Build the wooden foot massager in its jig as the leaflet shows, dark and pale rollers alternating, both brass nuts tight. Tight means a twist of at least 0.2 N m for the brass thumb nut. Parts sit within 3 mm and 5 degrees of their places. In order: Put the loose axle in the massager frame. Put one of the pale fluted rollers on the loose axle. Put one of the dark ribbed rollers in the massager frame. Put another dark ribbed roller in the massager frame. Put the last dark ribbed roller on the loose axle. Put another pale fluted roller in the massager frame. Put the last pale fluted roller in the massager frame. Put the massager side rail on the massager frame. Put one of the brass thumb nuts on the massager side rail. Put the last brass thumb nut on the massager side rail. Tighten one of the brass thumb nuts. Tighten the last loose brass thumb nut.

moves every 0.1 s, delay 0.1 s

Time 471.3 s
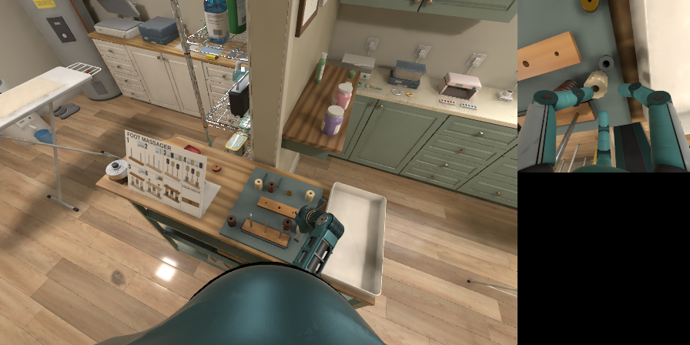C552 R544705337499600507538507408045t500474649i529517652m472516652e514649265

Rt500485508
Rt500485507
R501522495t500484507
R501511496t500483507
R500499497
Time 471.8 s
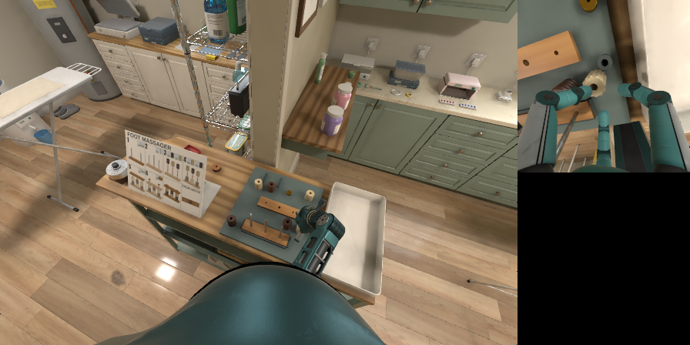C552 R544704337499600506538506408048t500469653i529517652m472516652e514649265

R499491502t500484505
R498487509495499499500t500489502
R498488516497498499500t500499499
R498494519499497499500t500510496
R499499514t500512496
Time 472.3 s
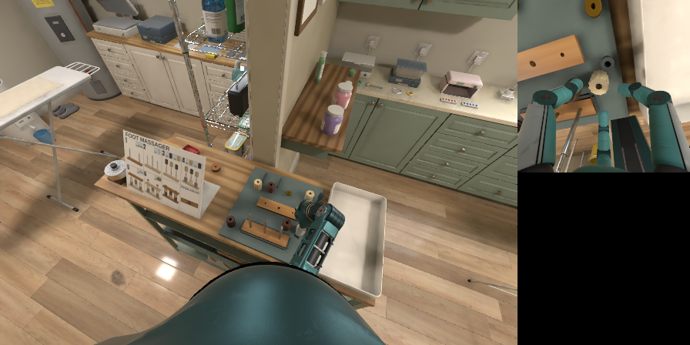C552 R543700339500600500540500408056t500457656i529517652m472516652e515647268

hold
Rt500505498
Rt500502499
hold
hold
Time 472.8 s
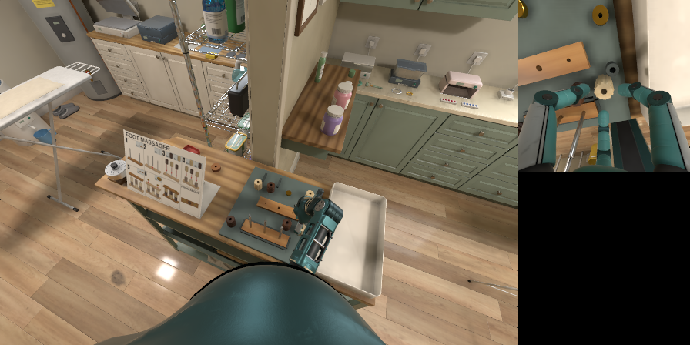C552 R543700341500600500541500409049t500467652i529517652m472516652e515647269

R501510500500492500500
R501520501499485501500
R501524501499487501500
R501522501
R500514500
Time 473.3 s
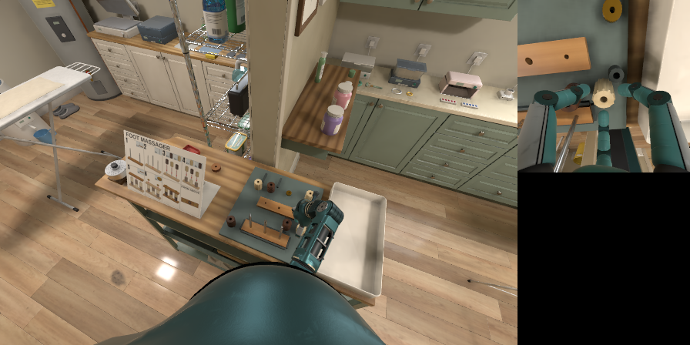C552 R543708341499600499554500416049t500467652i529517652m472516652e517646271

R500505499
hold
hold
hold
hold
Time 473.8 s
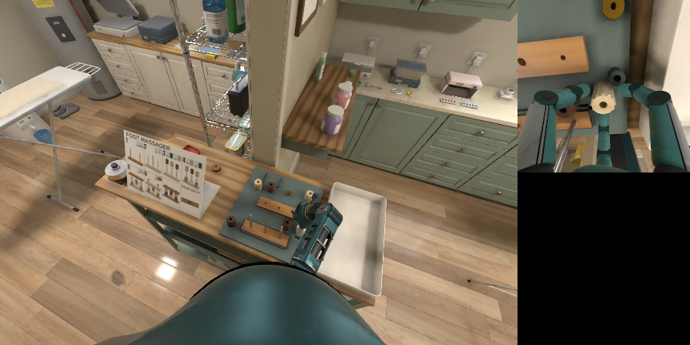C552 R543709341500600500554500416049t500467652i529517652m472516652e517646271

Rt500505500i496498500m504498500
hold
Rm504498500
Rt500505500i496498500m504498500
Ri496498500m504498500
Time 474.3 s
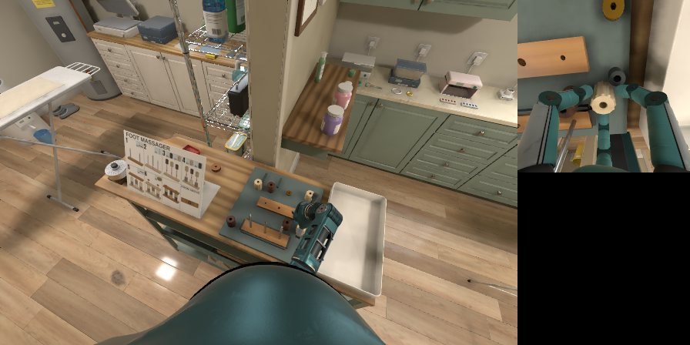C552 R543709341500600500554500416039t500473652i525514652m476514652e517646271

Rt500505500i496498500m504498500
Rt500499500i496498500m499500500
Rt500504498i495497498m506497497
Rt500513494i484491492m517490491
Rt500518492i480489489m522487488
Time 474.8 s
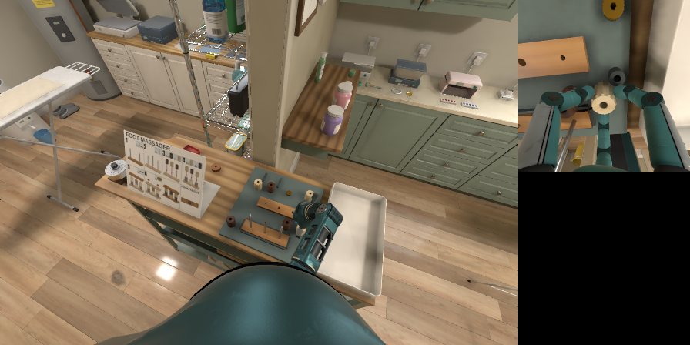C552 R543709341500600500554500416034t500475652i522512652m477513652e517646271

R499496500t500516493m521488490
R499490500
R497481500500499500500
R494474500
R491465500500499500500
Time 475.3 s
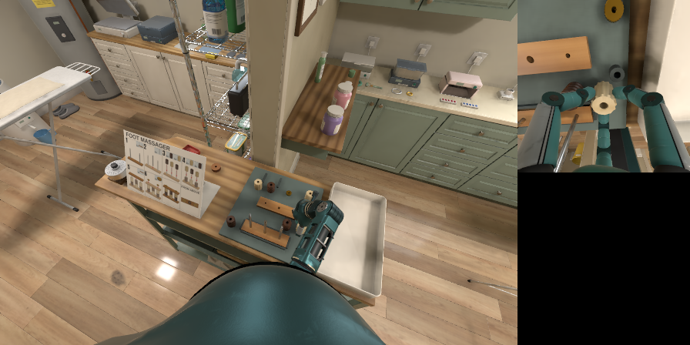C552 R542704341500600500555500416032t500476651i521512651m479512652e517646271

R488458500500498500500
R485453499t500518492i479488488m522487488
R482452499500498500500t500520491i476486486m525485486
R479456499t500522489i474485484m528484483
R474462499499498500500
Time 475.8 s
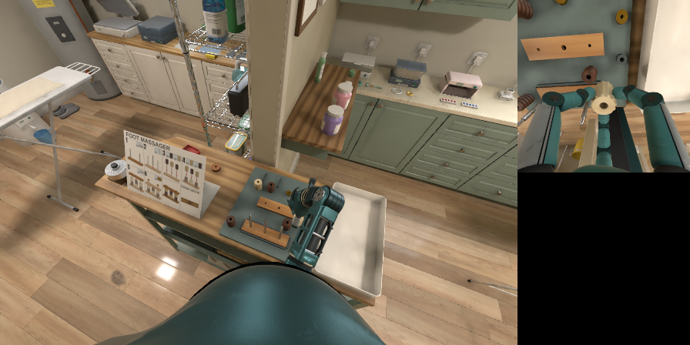C552 R535682341500600501557500418031t500477651i520512651m479512652e515646271

R469470499499498501500
R463477499499498501500
R460488498500498501500
R459500498500498500500t500519491i477487487m525485486
R464508497500498500500t500516493i480489490m521487489
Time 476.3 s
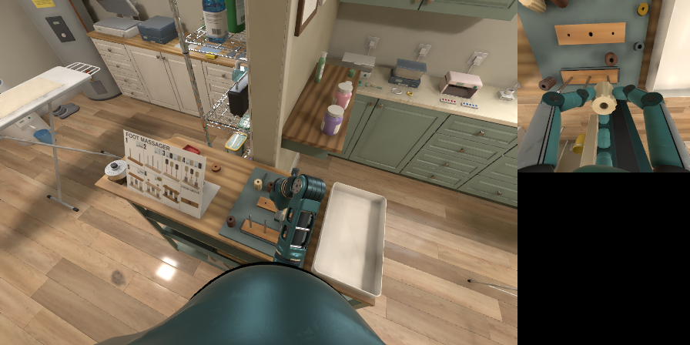C552 R518670340500600500560500420031t500477651i520512651m479512651e511647273

R470511498t500515494i482490491m519488490
R479511499500499501500m519488490
R487511500m519488490
R494509500
hold
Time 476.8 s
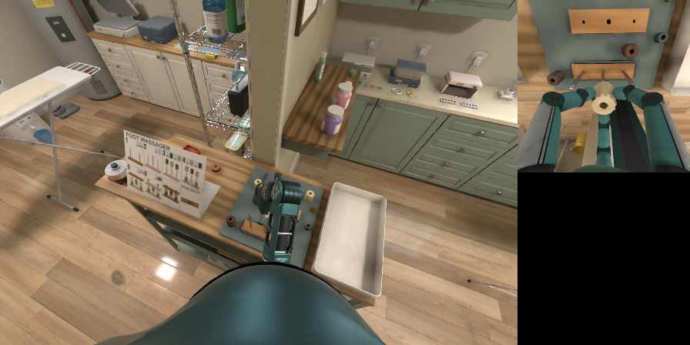C552 R506676339500600500561500421031t500476652i521512651m479512652e506648268

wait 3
R500500500
hold
hold
R499502499m519487490
R499504499
R500506499m519487490
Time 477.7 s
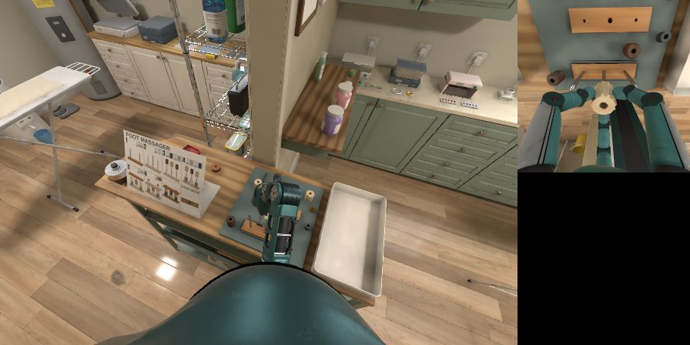C552 R505677339499600500561500421031t500476652i521512651m479512652e505649267

R500506500m519487490
R500504500m519487490
Rm519487490
Rm519487490
Rm519487490
Rm519487490
Rm519487490
Rm519487490
Rm519487490
R500503500m519487490
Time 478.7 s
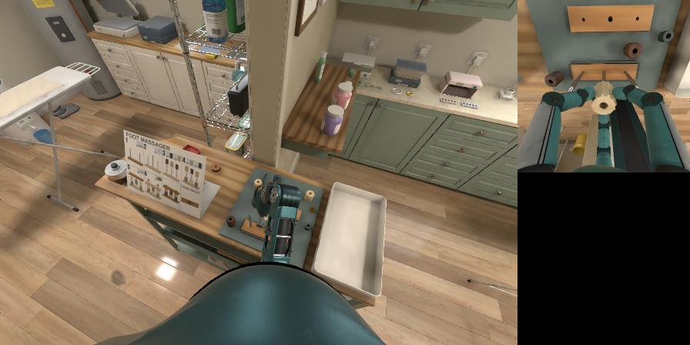C552 R505679339499600500561500421031t500476652i521512651m479512652e505649266

R500516500m519487490
R500531500m519487490
R500540499m519487490
R500541499t500518492i479488489m522485488
R500540500t500520490i476486486m524484485
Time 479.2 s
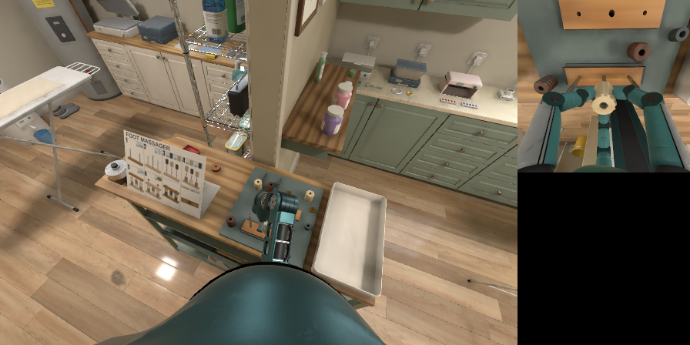C552 R505691338499600499561500421031t500476652i521512651m479512652e505649263

R500538500t500522489i474485484m527482483
R500529500m527482483
R500519500m527482483
R500508500m527482483
Rt500516493i480489490m520486489
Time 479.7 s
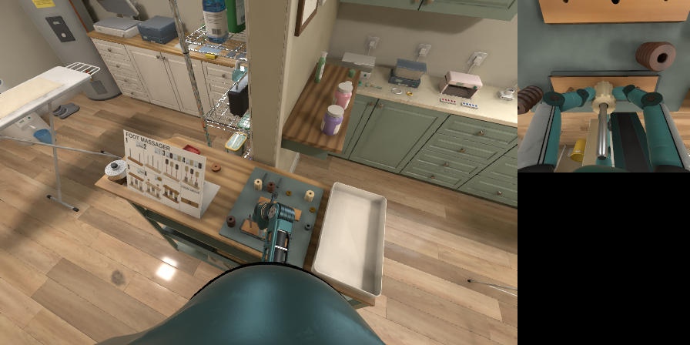C552 R505706339500600500561500421031t500477651i520512651m479512652e504650260

Rm520486489
Rt500515494i482490491m519487490
Rm519487490
Rt500515493m519487490
Rm519487490
Rm518487490
Rt500512495i486492493m514490493
R500500500500499500500t500504499i495497498m505496498
Rt500499500i501500500m499500500
R500500500500499500500t500499500
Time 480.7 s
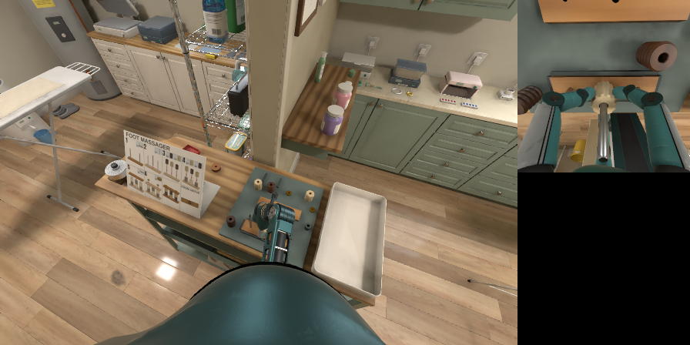C552 R505706339499600500562500421033t500476652i521512652m478513652e504650260

R500499500t500498500i501501500m499501500
R500494500t500498500i502501500m498501500
R500486501t500494500i505503500m495503500
R500477500500498500500t500494500
R501468501500497500500
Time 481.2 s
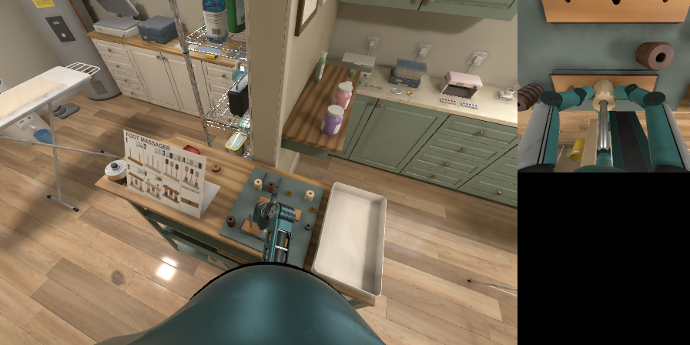C552 R505702339499600500562500422042t500471652i525514652m474515652e504650260

R504460501500496500500i502501500
R508456502500496500500
R514457504499495500500
R521462507499495500500
R529471509499495500500
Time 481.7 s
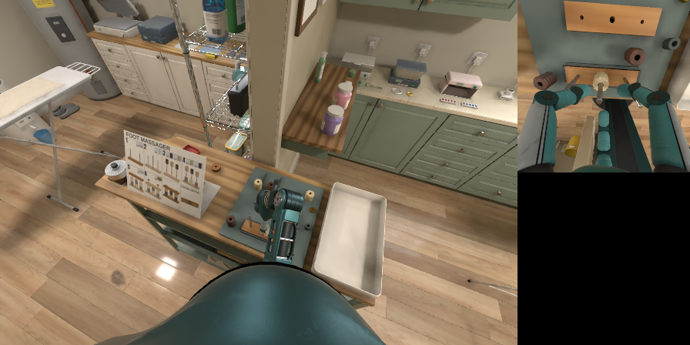C552 R509682340500600500568501427048t500468652i528516652m472516652e507648269

R534481510499495500500
R534495510500495500500
R530508509500495499500
R523522506500495499500
R517531505500495500500
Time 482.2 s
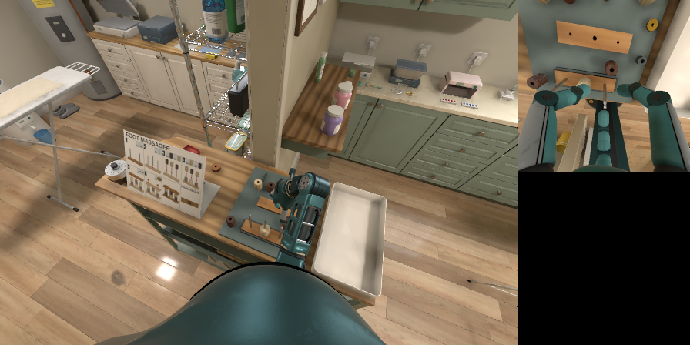C552 R525678345500600500574500433048t500468652i528516652m472516652e514645276

R509536502500496500500
R503534501500497499500
R500528500500498499500
R499520500501498500500
R500510500
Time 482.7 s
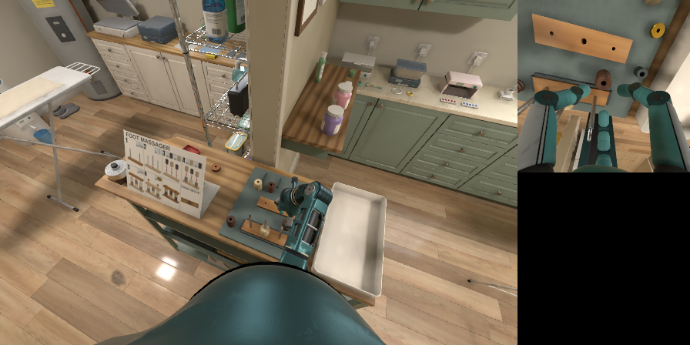C552 R528694346500600499578499438048t500468652i528516652m472516652e515645275

hold
R500500500
hold
hold
hold
R500517502500501500500
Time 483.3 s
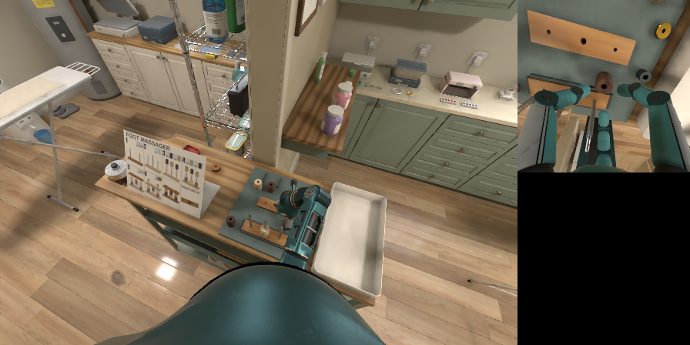C552 R528696346500600500579500438048t500468652i528516652m472516652e515645275

R501533503500503500500
R500538501
R500530501500501499500
R500518500
hold
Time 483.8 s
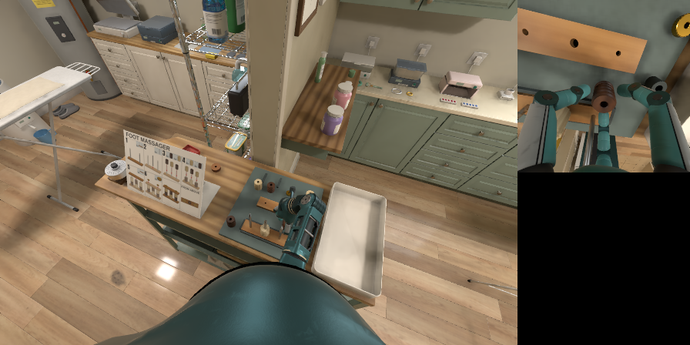C552 R528711346500600499577499436048t500468652i528516652m472516652e515645275

hold
hold
hold
Rt500504500i497498500m504498500
hold
Rt500504500
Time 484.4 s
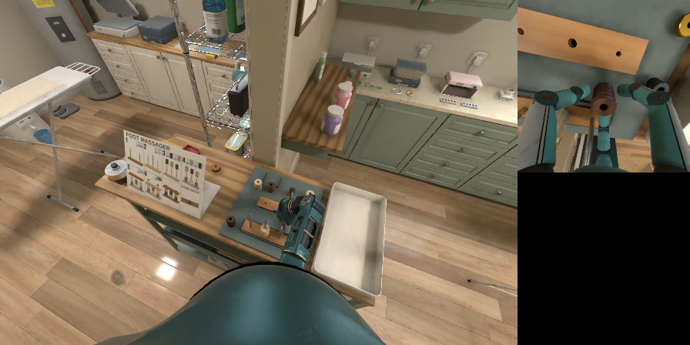C552 R528711346500600500577500436045t500469652i527515652m473515652e515645275

Rt500504500i497498500m504498500
Rt500504500i497498500m504498500
Rt500504500
Rt500504500i497498500m504498500
Rt500499500m499500500
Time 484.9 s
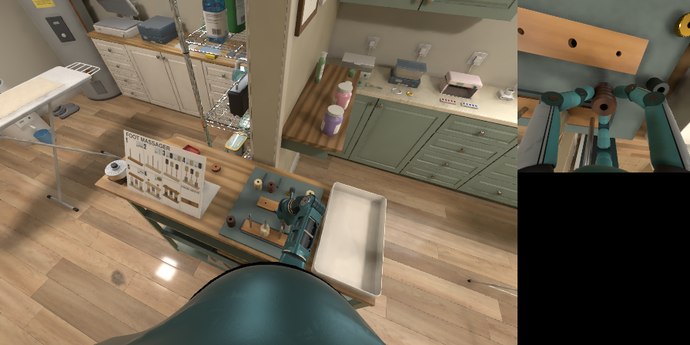C552 R528711346500600500577500436035t500474653i522513652m477513653e515645275

Rt500501500i500500501m501499500
Rt500509497i490494496m512493495
Rt500518492i480488489m522487488
hold
R500496500m520488489
R500490500
R500481500
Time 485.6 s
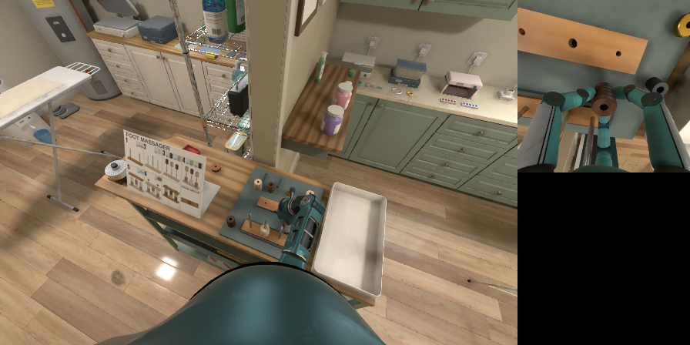C552 R528709346501600500577500436031t500477652i521512652m479512652e514645275

R500473500
R500464500
R499456500t500517492i480488489m521488488
R497452497500501501500t500519491i477487487m524486486
R495453493500502501500t500521490i475485485m526485484
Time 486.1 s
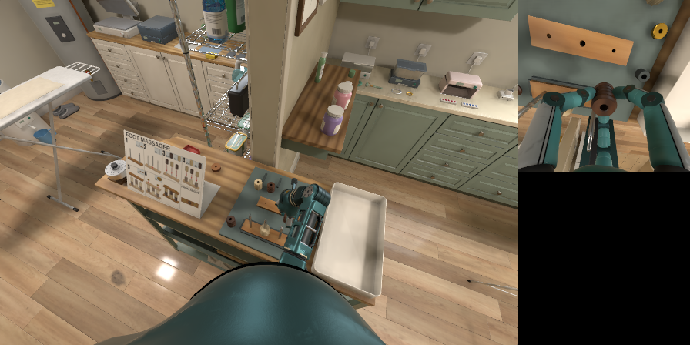C552 R528690346500600501577500436031t500477652i521512651m479512652e515645275

R492456487499504500500t500522489i473485484m527484483
R489458482499506500500
R487467479499507500500
R487480478499508500500
R489493481499509500500
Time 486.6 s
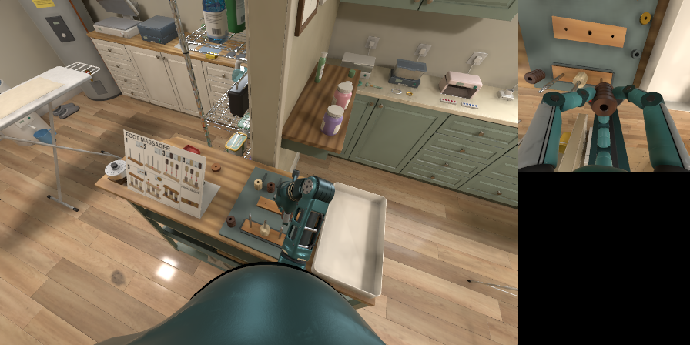C552 R523672337501600500570500428030t500477652i521512651m479512652e512647272

R491501485500508501500t500520491i476486486m524486486
R495507491500506500500t500515493i482489490m519489490
R498512496500504500500
R499513499499503500500
hold
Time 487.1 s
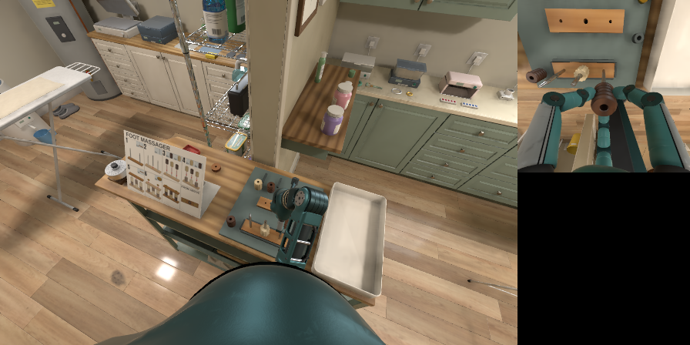C552 R520675333500600500562500422031t500477652i521512651m479512652e509649265

hold
hold
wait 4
R500504500
R500508500
R500513499
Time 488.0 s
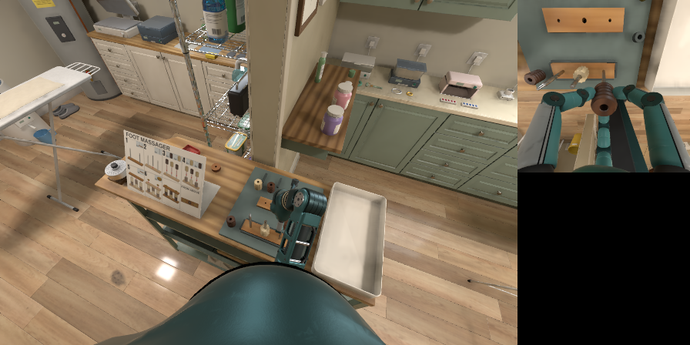C552 R520677333500600500562500421031t500477652i521512651m479512652e509649264

R500515499
R500514500
R500510500
R500505500
hold
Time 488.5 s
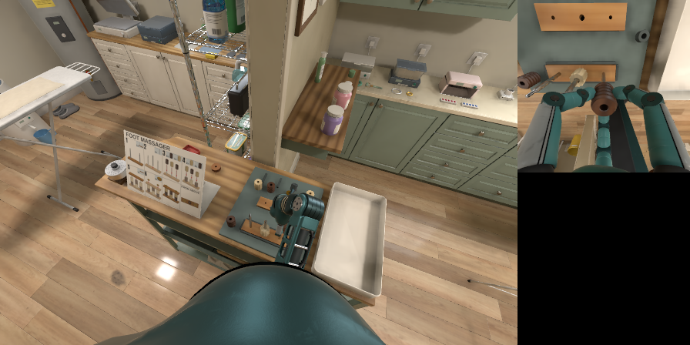C552 R520682333500600499562499421031t500477652i521512651m479512652e508649262

hold
hold
hold
R500519500
R500539500
R500550499t500517493i480488489m520487489
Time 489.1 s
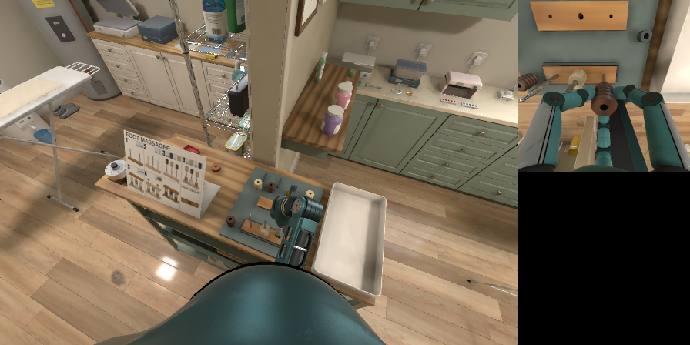C552 R520690333500600499562499421031t500477652i521512651m479512652e507650260

R500547500t500519491i477487487m523486487
R500538500t500521489i475485484m526484484
R500527500t500522489i473484483m527484483
R500514500m527484483
Rt500519491i476486486m524485486
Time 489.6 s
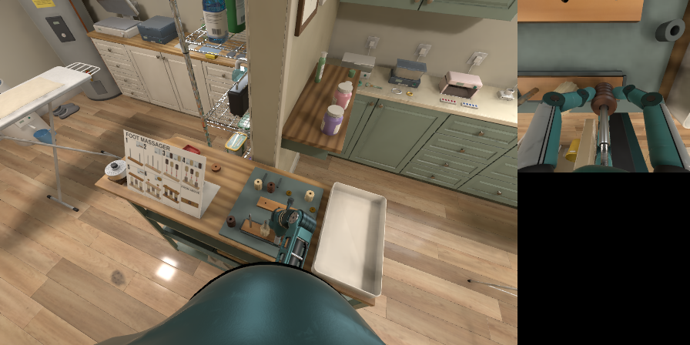C552 R520708333500600499562499421030t500477652i521512651m479512652e506650258

Rt500516493i480488489m520487489
Rt500518492i477487487m523486487
Rt500515493i481489490m519488490
Rm519488490
Rt500516493i480488489m520487489
Rt500519492i477487487m523486487
Rt500512495i485491493m515490493
Rt500504498i495497498m505497498
R500500500500499500500t500499500i501500500m499500500
Rt500499500
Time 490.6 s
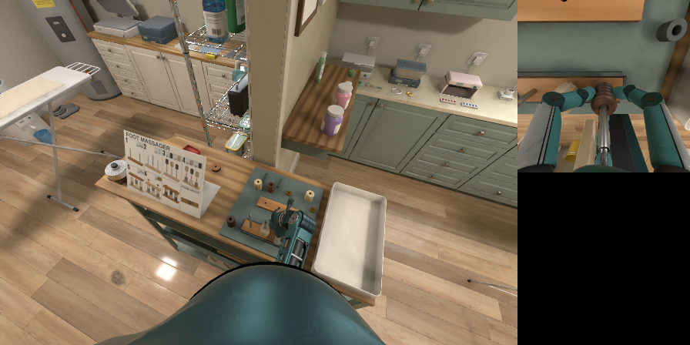C552 R520707333500600500562500422033t500476652i522513652m478512652e506650258

R500499500500499500500t500498500i501501500m499501500
R500493500500500500500t500498500i502501500m498501500
R500484500500501500500t500494500i505503500m495503500
R500473500t500494500i505503500m495503500
R500465500500500500500
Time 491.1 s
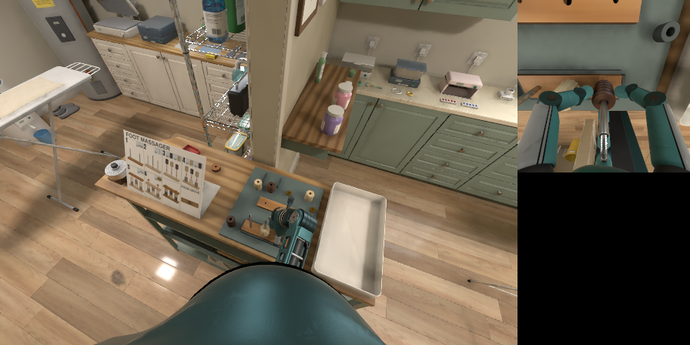C552 R520703332500600500562500421041t500471652i525515652m475514652e506650258

R500454501500499500500
R499447501t500499500m499501500
R494448503500499500500
R486456505
R477466508
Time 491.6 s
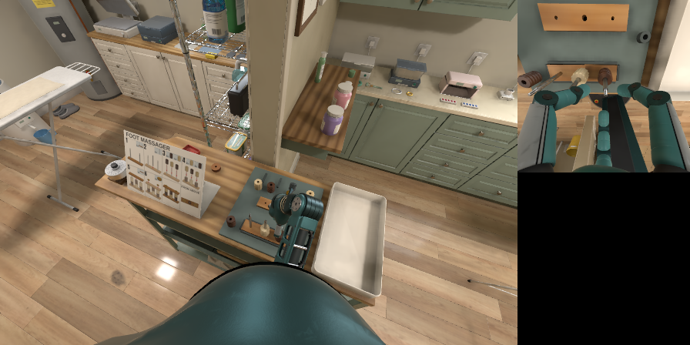C552 R518677333501600501563500422048t500467652i528516652m472516652e508649264

R469475511499499500500
R459485514
R451493517500499501500
R448502518500499501500
R448509518
